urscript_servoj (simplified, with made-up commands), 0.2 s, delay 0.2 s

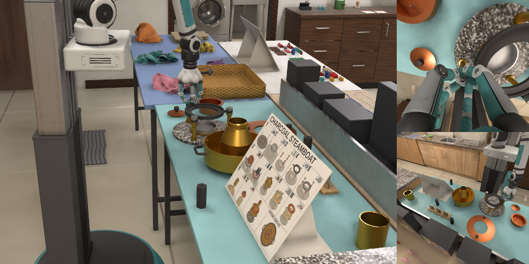R joints -40 50 113 1 16 158, 406 294 117, 0 1 -100, -49 -87 -1, 18, tips 0 -16 145, 8 -13 144, 15 5 143, 3 18 143, -20 6 144. Torso joints 860. Base. Camera 325 -1762 847, 5 92 -39, 100 -5 2
servoj([-0.7003, 0.8679, 1.9805, 0.0239, 0.2840, 2.7625])
rq_move(226)
set_thumb([0.000, -0.016, 0.145])
set_index([0.008, -0.013, 0.144])
set_middle([0.015, 0.005, 0.143])
set_ring([0.003, 0.018, 0.143])
set_little([-0.020, 0.006, 0.144])
set_torso([0.860])
set_base([0.000, 0.000, 0.0000])

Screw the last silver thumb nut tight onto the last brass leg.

servoj([-0.7067, 0.8607, 1.9847, 0.0122, 0.2924, 2.7884])
rq_move(255)
set_thumb([0.000, -0.013, 0.144])
set_index([0.006, -0.008, 0.142])
set_middle([0.009, 0.005, 0.142])
set_ring([0.003, 0.013, 0.141])
set_little([-0.015, 0.004, 0.142])
set_base([0.000, 0.000, -0.0003])
